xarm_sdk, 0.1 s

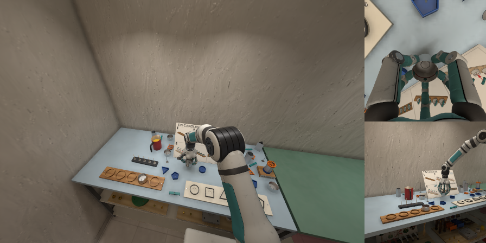R 599 263 909, 0 0 -100, 100 -7 0, 52, tips 0 -34 146, 33 -11 146, 20 27 146, -20 28 146, -32 -11 146. Base. Camera 29 206 1709, 79 15 -59, 19 -98 0
arm.set_servo_cartesian([599.3, 262.8, 909.2, 180.0, -0.1, 86.2])
arm.set_gripper_position(279)
arm.move_thumb(0.0, -34.1, 146.2)
arm.move_index(32.9, -10.8, 146.0)
arm.move_middle(20.0, 27.1, 146.1)
arm.move_ring(-20.3, 27.6, 146.4)
arm.move_little(-31.8, -10.6, 146.0)
base.move(0.0, 0.0, 0.0)

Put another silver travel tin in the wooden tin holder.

arm.set_servo_cartesian([594.4, 272.6, 955.2, 180.0, -0.1, 79.2])
arm.set_gripper_position(201)
arm.move_thumb(0.0, -24.1, 142.9)
arm.move_index(18.8, -6.2, 140.7)
arm.move_middle(10.9, 15.4, 141.1)
arm.move_ring(-11.1, 14.9, 140.3)
arm.move_little(-18.2, -5.7, 140.7)
base.move(0.0, 0.1, 0.0)
